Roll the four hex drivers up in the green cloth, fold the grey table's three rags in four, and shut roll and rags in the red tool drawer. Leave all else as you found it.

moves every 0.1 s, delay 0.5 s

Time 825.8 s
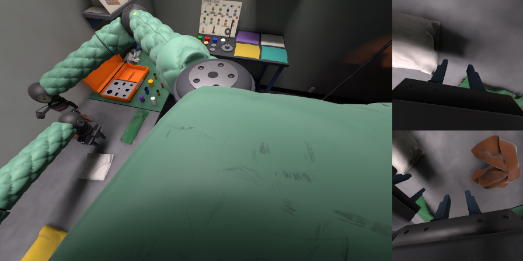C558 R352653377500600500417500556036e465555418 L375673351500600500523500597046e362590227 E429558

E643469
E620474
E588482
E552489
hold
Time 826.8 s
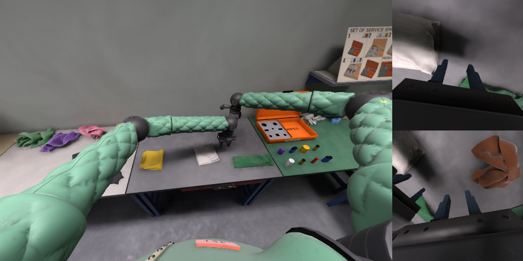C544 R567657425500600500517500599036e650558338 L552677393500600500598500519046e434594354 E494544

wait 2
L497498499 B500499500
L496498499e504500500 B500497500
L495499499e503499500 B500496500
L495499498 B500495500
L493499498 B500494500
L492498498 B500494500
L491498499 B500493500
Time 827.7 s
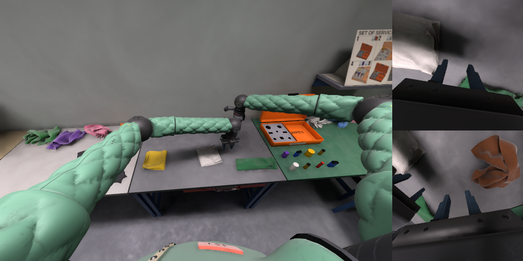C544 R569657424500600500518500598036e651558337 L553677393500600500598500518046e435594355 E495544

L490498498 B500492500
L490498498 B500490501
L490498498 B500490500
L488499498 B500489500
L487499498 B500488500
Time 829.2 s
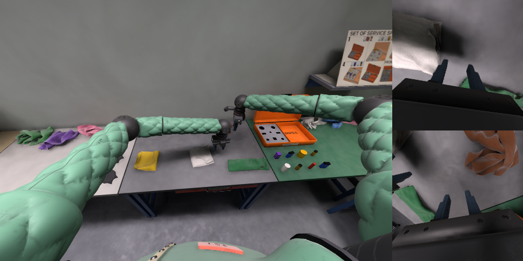C544 R569657424500600500518500598036e651558337 L537677391500600500598500518046e419592354 E495544

L481498498 B500482500
L481499497e490499498 B500482500
L481499497 B500482500
L481498498 B500482501
L481498497 B500481501
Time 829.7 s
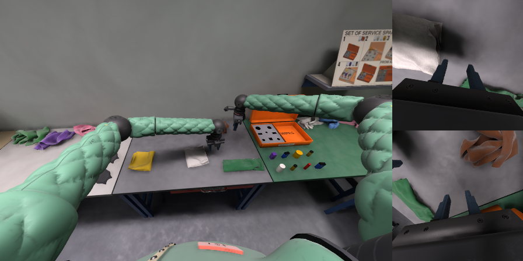C544 R569657424500600500518500598036e651558337 L528677390500600500598500518046e410592353 E495544

L480499497 B500481501
L481499497 B500482500
L480499497 B500482500
L481498497e489498497 B500482500
L481498498 B500482501
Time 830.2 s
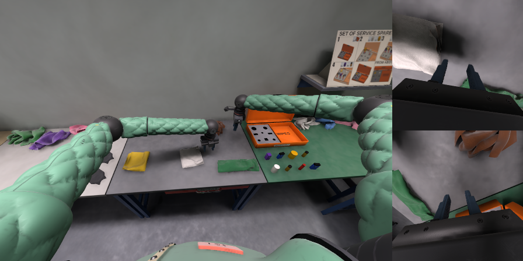C544 R569657424500600500518500598036e652558337 L519677390500600500598500518046e402591351 E495544

L482498498 B500483500
L481499497 B500482500
L482499497 B500483500
L483499497 B500484501
L483499497 B500485501
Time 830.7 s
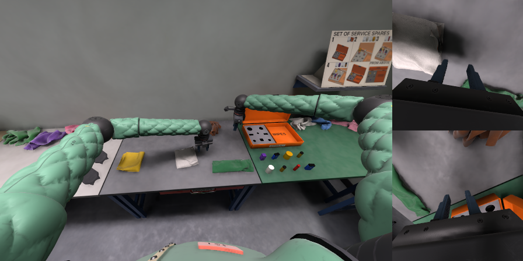C544 R569657424500600500518500598036e652558337 L510677389500600500598500518046e393589349 E495544

L483498498 B500485500
L484498498 B500485500
L486499498e494498498 B500486500
L486499498 B500486501
L487498498 B500487500
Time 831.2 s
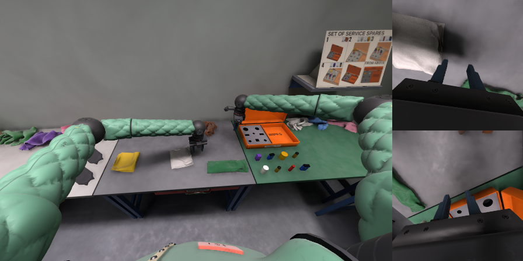C544 R569657424500600500518500598036e652558337 L501677388500600500598500518046e385589346 E495544

L487499498 B500488500
L489499498 B500489500
L488499498 B500490501
L490498498 B500491500
L491498498 B500492500
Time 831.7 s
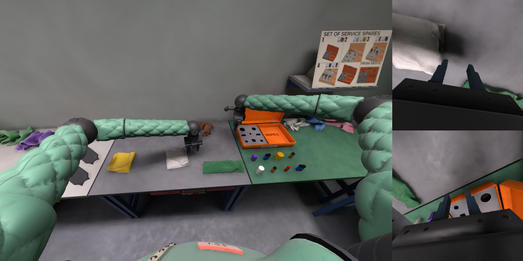C544 R569657424500600500518500598036e652558337 L494677388500600500598500518046e380587343 E495544

L492498498 B500493500
L493499498 B500493500
L494499498 B500494500
L496499498 B500496501
L496499499 B500497500
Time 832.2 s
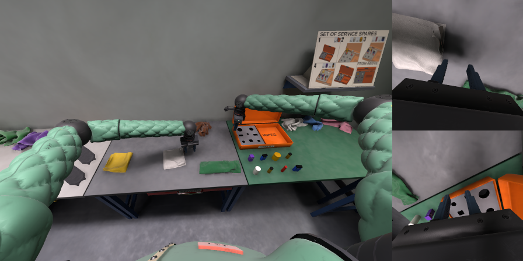C544 R569657424500600500518500598036e652558337 L489677387500600500598500518046e376587341 E495544

L496499499 B500497500
hold
hold
L499498499
hold
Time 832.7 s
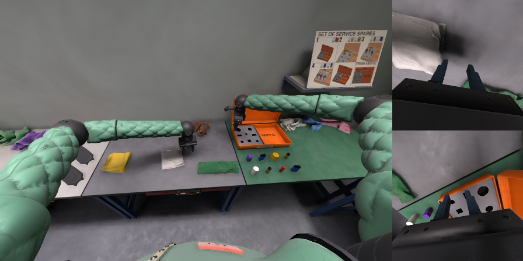C544 R569657424500600500518500598036e652558337 L486677387500600500598500518046e373587340 E495544

hold
hold
L499498500500502500500
L499496502500504500500
L499494506500507500500
L499493509500510500497
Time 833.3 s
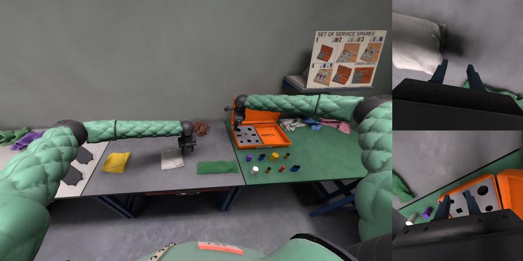C544 R569657424500600500518500598036e652558337 L486677387500600500598500518046e373587340 E495544

L499493512500514500500
L499492514500516500500
L499492516501517500500
L500492516501517500500
L500493516500517500500e511493508
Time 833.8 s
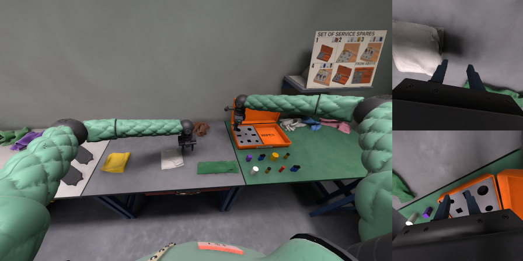C544 R569657424500600500518500598036e652558337 L486675389500600500600500509044e374585341 E495544

L500494517500516500496e513493509
L499494518500516500500
L499495518500516500495
L499496518500517500500
L500497518501517500500
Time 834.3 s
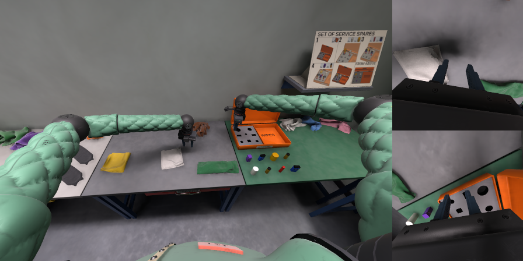C544 R569657424500600500518500598036e652558337 L486672398500600500598500480043e377581344 E495544

L500498519501516500500
L499499520500516500500
L500499521500517500500e520501509
L500499521500516500497e520499509
L501499522501516500500
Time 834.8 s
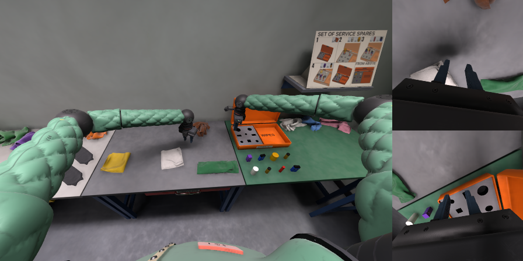C544 R569657424500600500518500598036e652558337 L486670407500600500588500452038e381578346 E495544

L500501523501517500500
L501502523500517500500
L500502523500516500500
L501502524501516499500
L501502524501516500500
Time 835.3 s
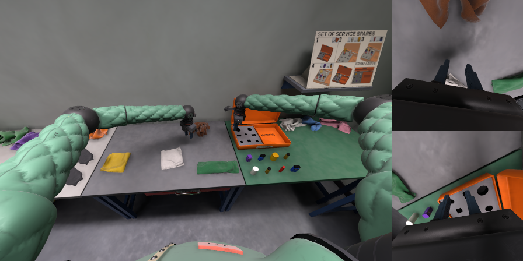C544 R569657424500600500518500598036e652558336 L486671419500600500570500429035e387577349 E495544

L500502523500515500500e528505508
L501502519500513500500
L500501514501509500500
L501501508501506500500
hold
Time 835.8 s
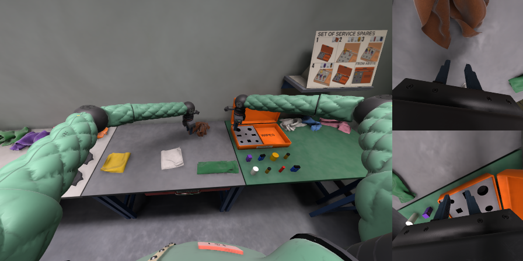C544 R569657424500600500518500598036e652558336 L487673432500600500546500411035e395578352 E495544

hold
hold
L499501500
L499504500
L500510501500501500500
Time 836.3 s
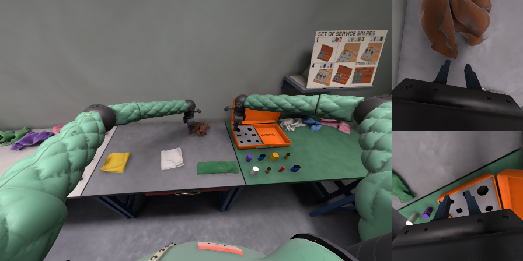C544 R569657424500600500518500598036e652558336 L488674438500600500532500405035e400578354 E495544

L500514501
L501519502500501500500
L501521502500502500500
L501521502e523516501
L499517502501501500500
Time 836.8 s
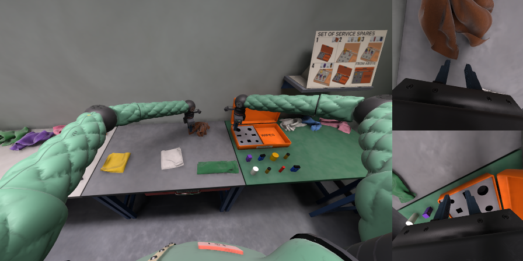C544 R569657424500600500518500598036e652558336 L488677439500600500532500405035e401580354 E495544

L499512501
L500507499
hold
hold
hold
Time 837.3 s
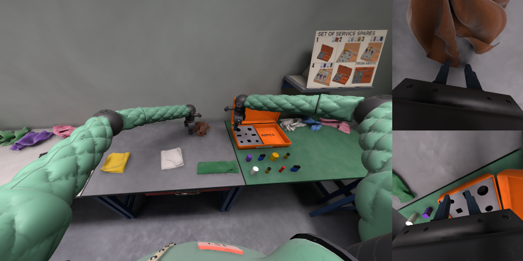C544 R569657424500600500518500598036e652558336 L488687441500600500530500405035e406585354 E495544

L499500500499500500493
L499500500499500500488
hold
L499500499
L499500499500501499497
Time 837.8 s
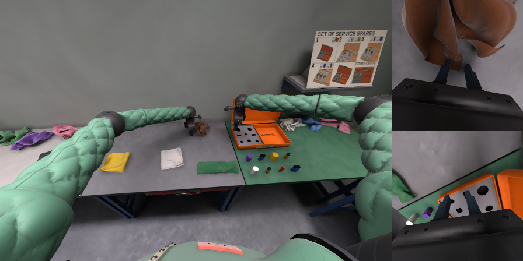C544 R569657424500600500518500598036e652558337 L488689441500600500530500404035e407586354 E495544

hold
L499500498500500500500
L499500498500500500495
L499500499500500500500
L498500499500500500494
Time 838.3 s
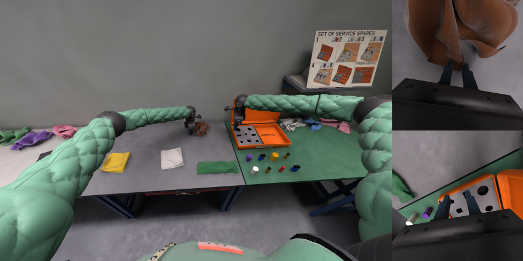C544 R569657424500600500518500598036e652558337 L488689442500600500529500404020e408587354 E495544

hold
L498500499500500500497
L498500500
L499500500500500500495
L499500500
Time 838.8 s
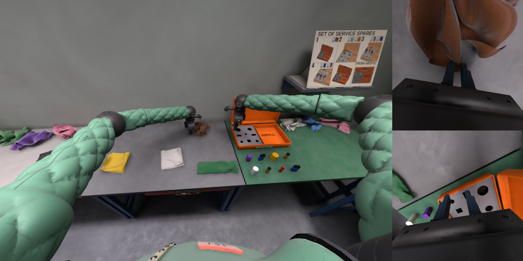C544 R569657424500600500518500598036e652558336 L488689442500600500529500404010e408587354 E495544

hold
hold
hold
hold
hold
